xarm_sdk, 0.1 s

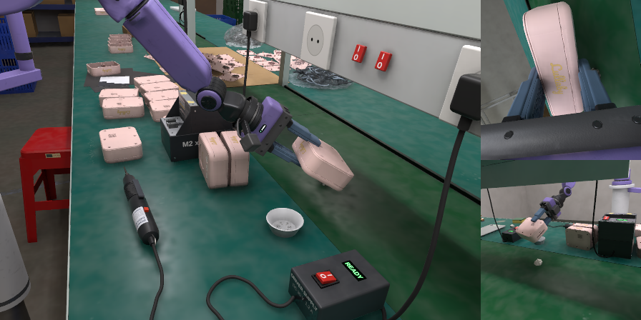R 644 278 132, 77 38 -51, -45 -24 -86, 42. Camera 755 -351 441, -32 82 -47, 92 39 4
arm.set_servo_cartesian([643.7, 278.3, 132.4, -120.7, -1.1, -63.3])
arm.set_gripper_position(378)

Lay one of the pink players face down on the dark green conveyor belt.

arm.set_servo_cartesian([680.7, 298.3, 106.9, -117.6, -0.6, -64.8])
arm.set_gripper_position(344)
